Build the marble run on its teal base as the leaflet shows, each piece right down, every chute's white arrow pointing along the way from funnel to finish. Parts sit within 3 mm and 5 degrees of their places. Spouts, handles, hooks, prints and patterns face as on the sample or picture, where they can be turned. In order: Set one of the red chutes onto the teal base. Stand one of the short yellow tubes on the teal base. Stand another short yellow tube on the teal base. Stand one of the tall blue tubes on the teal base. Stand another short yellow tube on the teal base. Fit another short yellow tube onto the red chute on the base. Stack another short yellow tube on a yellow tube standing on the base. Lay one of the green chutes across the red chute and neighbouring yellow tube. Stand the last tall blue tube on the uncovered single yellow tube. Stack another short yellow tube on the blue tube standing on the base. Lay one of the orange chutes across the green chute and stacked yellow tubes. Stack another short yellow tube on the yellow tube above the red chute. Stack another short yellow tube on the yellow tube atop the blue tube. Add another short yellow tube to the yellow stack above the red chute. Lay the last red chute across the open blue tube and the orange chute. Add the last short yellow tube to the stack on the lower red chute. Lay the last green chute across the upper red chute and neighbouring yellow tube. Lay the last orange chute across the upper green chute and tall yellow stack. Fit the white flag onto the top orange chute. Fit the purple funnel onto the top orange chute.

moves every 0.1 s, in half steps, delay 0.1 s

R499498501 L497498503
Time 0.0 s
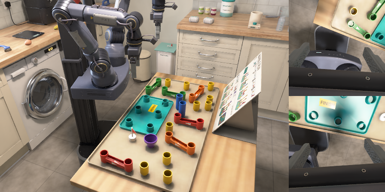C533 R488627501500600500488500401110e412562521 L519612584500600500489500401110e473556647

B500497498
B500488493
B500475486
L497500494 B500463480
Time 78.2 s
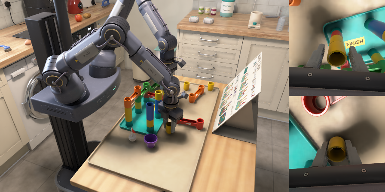C533 R525684460500600500567500426033e471568466 L525657513500600500430500428049e487545557

R498452501 L501444502
R495420509 L507414512
R489398520 L522402530
R485386535 L550428561500498500500
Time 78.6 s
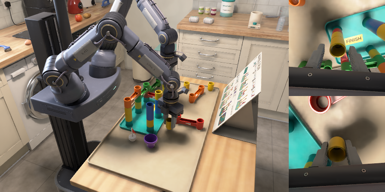C533 R525675461500600500567500426033e467562466 L526647514500600500430500428049e483542561

R480388545 L575478587
R478388555 L584528599500496500500
R476392560 L579558592
R468414573 L571580585502498499500
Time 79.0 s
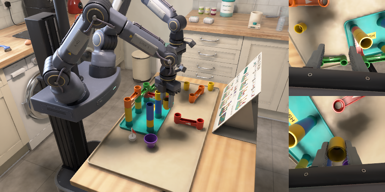C533 R521651469501600500567499426033e455550470 L539640530500600500431500427049e485542570

R465442580e461470536 L567588580502498499500
R467478575 L564594577500496500500
R476504556 L558592569
R488510527 L540580546
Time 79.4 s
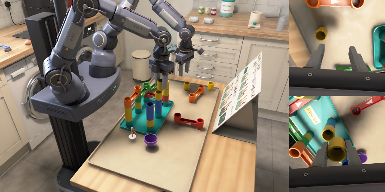C533 R515639485500600499567499426033e446543476 L554658547499600500433499426049e498551571

L522564525501500497500
R496500500 L506532508
L499510503
hold
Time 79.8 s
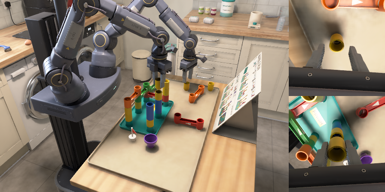C533 R514640488500600500567500426033e446542478 L560671553499600500433500426049e506559572

hold
R499498498
hold
R497504499 L497510499
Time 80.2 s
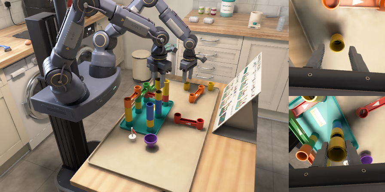C533 R514640488500600500567500426033e446542478 L560672554500600500433500426049e506559572

R498514501 L496532502
R500522500 L496552502
R500524500 L498556501
R497522499 L497546499500500500460
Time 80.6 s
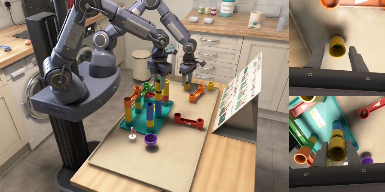C533 R514643488500600500567500426033e448543478 L560679554500600500433500426049e508562571

R495520498 L497522499500500500460
R495518498 L497502499499500498460
R495520498
R495516498 L498498501500500500460
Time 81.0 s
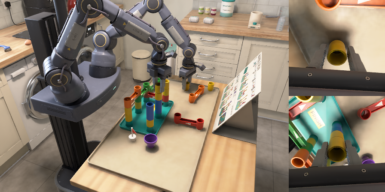C533 R514647488500600500567500426033e449544478 L559683554500600500433500426035e511565570

L498500501500500500490
L499500498500498500490
L497498499500498500490
hold
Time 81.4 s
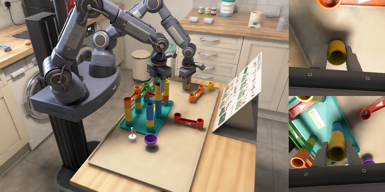C533 R514647488500600500567500426033e449544478 L559683554500600500434500425033e511565570

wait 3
R497506499
R497500499500500500516
hold
R498500501
hold
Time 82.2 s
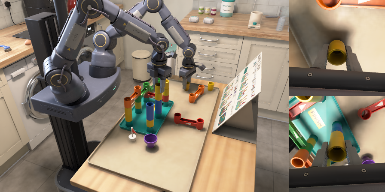C533 R514647488500600500567500426033e449544478 L559683554500600500434500425032e511565570

hold
hold
R497494499 L497496499
R497474499 L497478497
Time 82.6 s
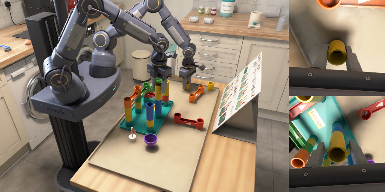C533 R514647488500600500567500426049e449544478 L559683554500600500434500425032e511565570

R499450498500496500500 L492456492
R508426494500480500500 L478434475
R522418486500460500500 L460422454
R540444476500434500500 L444418437
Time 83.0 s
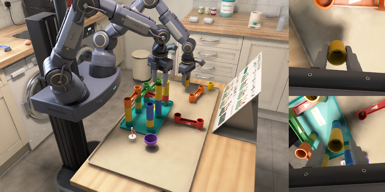C533 R516636488500600500574500432049e446542477 L557674551500600500434500425032e507560570

R553476471500410500493 L437416429
R559500470500400500500e551538476 L435420426
R561510469500398500500e553542477 L435420426
R559542470500400500500e561554474 L433420426
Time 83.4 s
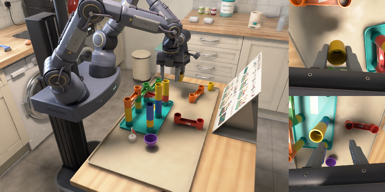C533 R527631482500600500599500487049e452547471 L545657536501600500434500425032e495548567

R559578470502400499500e568566471 L433422425
R555604472502404499500 L435432426
R556614474501406497500 L438442427
R552616475499410498500 L447468442
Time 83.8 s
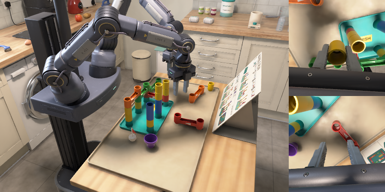C533 R539647476499600500584501554042e465559466 L531642521500600500434500425032e483541566

R547608478499418498500 L462492458
R534590483501440497500 L478502479
R520566491501464497500 L490500491500502500500
R507534497499484498500
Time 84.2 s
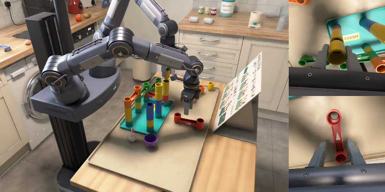C533 R548668472499600500547500588042e476577462 L525640513500600500434500425032e480540563

R502510499499494498500
hold
R498498501
R496502502 L500502500
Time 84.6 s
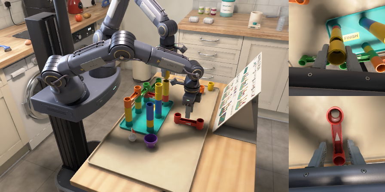C533 R549671471500600500543500590042e477580461 L525640513500600500433500426032e480540563

R490524507 L499510503
R482548508 L497518503
R478562510 L495524504
R480560509500500500460 L498522501
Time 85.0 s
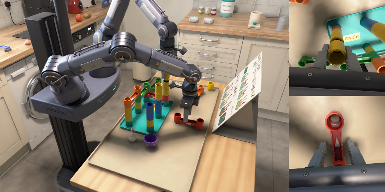C533 R547678473500600500543500590042e478581461 L525643514500600500433500426032e481540562

R487538506500500500460 L498520501
R493514503500500500460 L496518502
R498498501 L494518502
R498498501500500500472 L497518503
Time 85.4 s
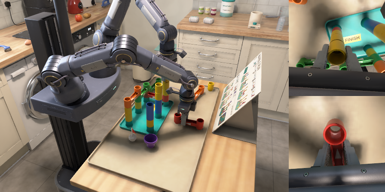C533 R545684474500600500543500590024e479584461 L525646514500600500433500426032e482541561

L497516503
hold
hold
L498506501
L498502501501500502517
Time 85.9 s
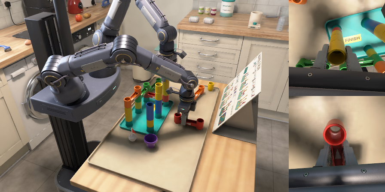C533 R545684474500600500543500590023e479584461 L525647514501600500433500426032e482541561

L498500501
hold
hold
hold
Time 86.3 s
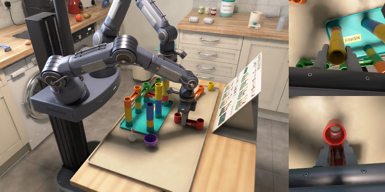C533 R545684474500600500543500590023e479584461 L525647514500600500433500426036e482541561

hold
R498494501 L497494499
R497474499 L497472499
R491448500 L500446500
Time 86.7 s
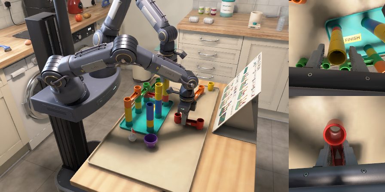C533 R545684474500600500543500590023e479584461 L525647514500600500433500426049e482541561

R471418499 L512416508
R445402500500498500500 L529404518
R424394496 L563430536
R409394496 L599470553500498500500
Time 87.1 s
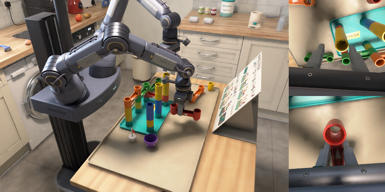C533 R540670473500600500543500590023e473572459 L528632515500600500433500426049e479539566

R400404495 L617518563
R391414495501498502500e400414486 L614544562
R382430494 L605562557
R375440493 L602572554501498497500
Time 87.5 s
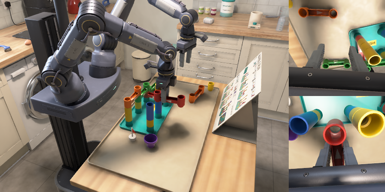C533 R517648472501600500542499591023e453552455 L552634528499600500434499425049e488544566

R371454493498498501500 L602578554
R378466494 L599576553
R400486495501498502500 L600576555
R427502497 L602578554
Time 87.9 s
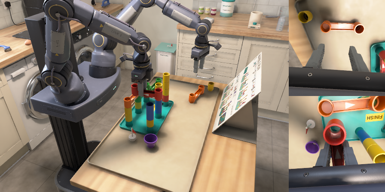C533 R495640471501600500541500591023e430540453 L570647537499600500434500425049e504557564

R462508497 L598580551
R485504500 L590580546
L562572532499498498500
L534560518
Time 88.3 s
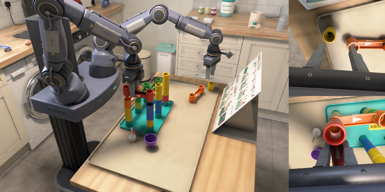C533 R486641471500600500540500591023e423538452 L592665549499600500435500424049e518578565

L511534506
hold
hold
hold
hold
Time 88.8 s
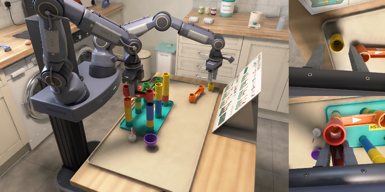C533 R486641471500600500540500591023e423538452 L595671551500600500435500424049e522587565

R498510501 L498522501
R498520501 L496546502
R498526501 L496560502
R499522498 L496554502500500500460
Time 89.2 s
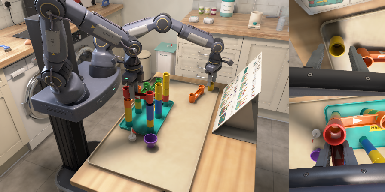C533 R486644471500600500540500592023e424539452 L595678551500600500435500424049e523589565

R497520499 L496534502500500500460
R497518499 L497512499500500500460
R496518500
R496518500 L497498499500500500460
